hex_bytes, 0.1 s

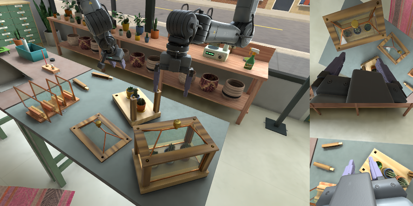R -162 391 813, 14 81 56, 97 0 -25, 44. L 79 310 478, -3 99 -16, -99 0 17, 94. Base. Camera 607, 5 61 79, 100 -8 0

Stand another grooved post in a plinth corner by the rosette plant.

7FF72485485076C772887800800800800800800000800800800
